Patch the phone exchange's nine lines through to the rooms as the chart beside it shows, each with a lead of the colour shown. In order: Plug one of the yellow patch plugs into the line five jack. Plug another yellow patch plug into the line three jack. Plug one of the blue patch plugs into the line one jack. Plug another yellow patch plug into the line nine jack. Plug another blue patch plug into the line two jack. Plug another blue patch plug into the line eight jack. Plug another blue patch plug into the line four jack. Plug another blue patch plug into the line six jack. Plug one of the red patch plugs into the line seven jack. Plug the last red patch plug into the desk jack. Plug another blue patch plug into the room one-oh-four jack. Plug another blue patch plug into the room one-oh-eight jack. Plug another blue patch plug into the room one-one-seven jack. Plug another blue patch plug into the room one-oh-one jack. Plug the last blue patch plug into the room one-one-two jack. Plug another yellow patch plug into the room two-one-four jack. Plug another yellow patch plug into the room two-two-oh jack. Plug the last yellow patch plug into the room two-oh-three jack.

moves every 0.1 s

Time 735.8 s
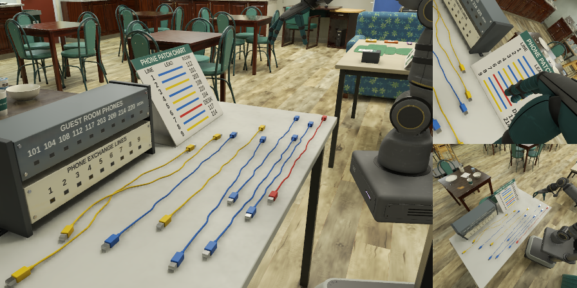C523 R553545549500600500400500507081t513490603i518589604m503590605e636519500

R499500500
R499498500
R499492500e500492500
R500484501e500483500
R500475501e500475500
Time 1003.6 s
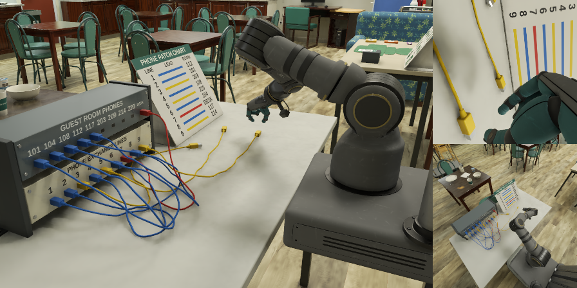C523 R533609553514584553404499526013t513522604i513558606m505537562e523533460

R501518506500498499500e500516510
R501522507500497499500
R501524507500497500500
R501523506500497500500
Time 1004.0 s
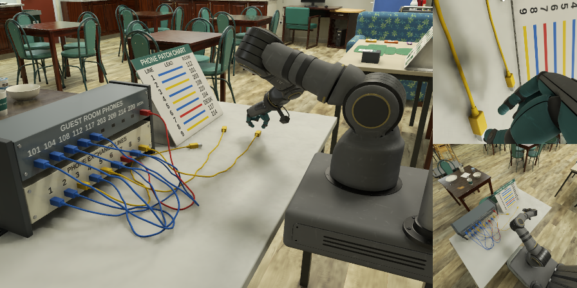C523 R533615555514584553403501524013t513522604i513558606m505537562e523539464

R500518503
R500513502
R499508500500499500500
R500504500
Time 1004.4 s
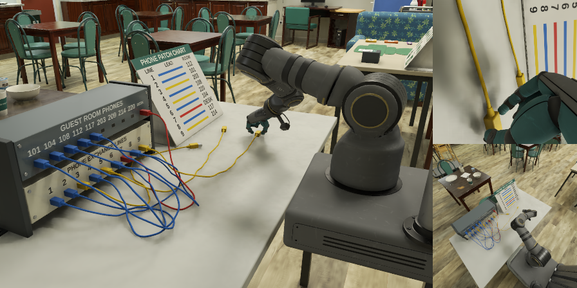C523 R533620556512584553402500522013t513522604i513558606m505537562e523542466

hold
hold
hold
Rt500504500i500494499
hold
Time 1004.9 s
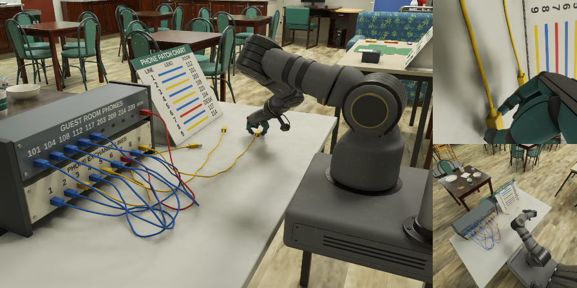C523 R533621556512584553402500522010t513523604i513555605m505537562e524542466

Rt500504500i500494500
Rt500504500i500496500
Ri500496500
Rt500501499i500498499
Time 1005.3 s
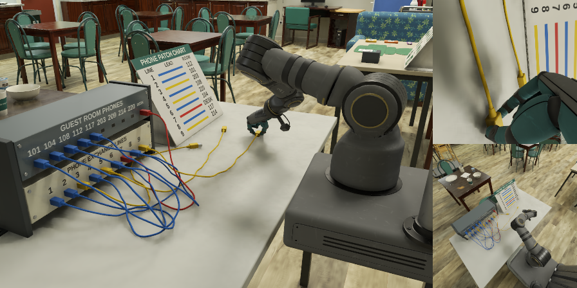C523 R533621556512584553402500522006t513526605i513552606m505537562e523542466

Rt500505498i501494498m500500499
Rt501509497i502491497m500500497
hold
Rm500500497
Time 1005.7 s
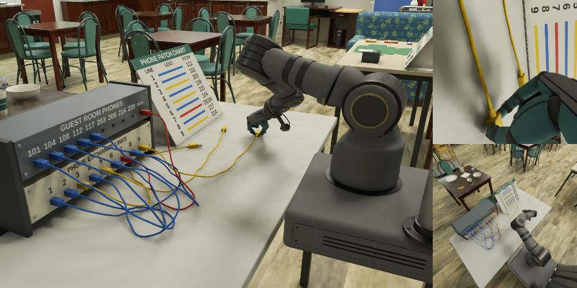C523 R533621556512584553402500522005t513526604i514550605m505537560e524542466

Rm500500497
hold
Rm500500497
hold
R500499500
R499492499500499500500m500500498
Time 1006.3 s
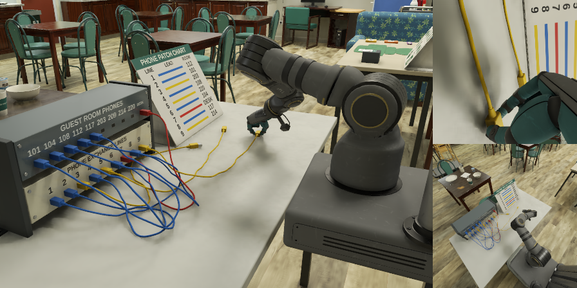C523 R533621556512584553402500522005t513526604i514550605m505537555e524542466

R499484497500498500500
R498471494500494500500
R496461490500490500500m500501498
R491451484500485500500
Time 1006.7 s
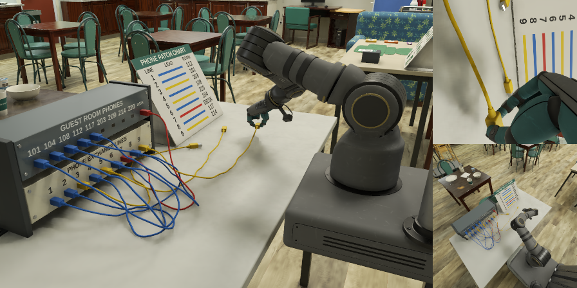C523 R532611553508584554401500514005t513526604i514550605m505538553e524537464

R486447477500481500500e501472483
R477451469500478500500e498473477
R469459463500477500500e496476472
R462470457499477500500e495479469
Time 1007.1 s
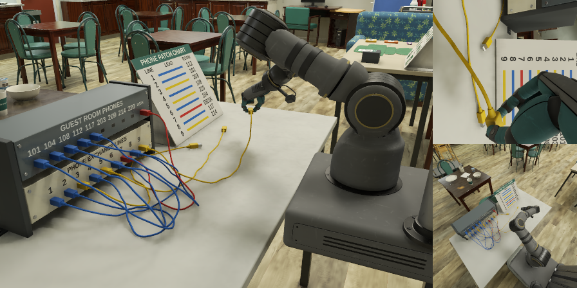C523 R524596543495583555400501491005t513526604i514550605m505538552e523528457

R458478454499478500500e495483468
R456484453499477501500e495485467
R455487452499477501500e496487468
R454489452499477501500e497489469
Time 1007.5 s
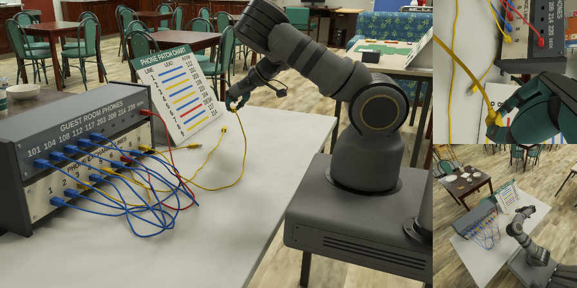C523 R510591528481583552406500466005t513526604i514550605m505538552e522523446

R454489452499477500500e498490469
R454489452500477500500e499491470
R454488453500477500500e500492471
R455489453500478500500e500494473
